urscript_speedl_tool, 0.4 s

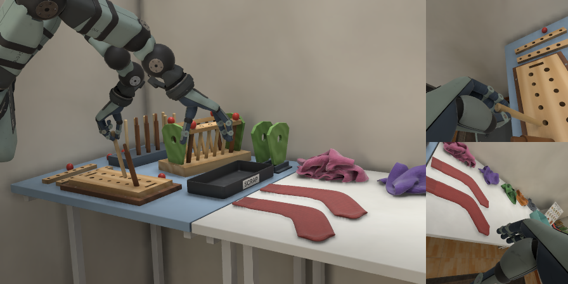R -29 278 1330, 0 100 0, 96 0 27, 81, tips 13 -10 103, 18 89 104, 3 90 105, -11 90 102. L -298 345 1729, 13 97 20, 99 -11 -12, 2, tips 13 -30 104, 20 -48 106, 5 -41 105, -9 -36 47. Base. Camera 531, -1 21 98, 100 4 0

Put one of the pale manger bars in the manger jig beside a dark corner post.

speedl(in_tool([0.002, 0.000, -0.001, 0.00, 0.00, 0.00]), a=5) # right
rq_move(0) # right
set_thumb([0.000, 0.000, 0.000]) # right
set_index([0.000, 0.000, 0.000]) # right
set_middle([0.000, 0.000, 0.000]) # right
set_ring([0.000, 0.000, 0.000]) # right
speedl(in_tool([-0.002, 0.000, 0.018, 0.00, 0.00, 0.00]), a=5) # left
rq_move(255) # left
set_thumb([0.000, 0.000, 0.000]) # left
set_index([0.000, 0.000, 0.000]) # left
set_middle([0.000, 0.000, 0.000]) # left
set_ring([0.000, 0.000, 0.000]) # left
set_base([0.000, 0.000, 0.000])
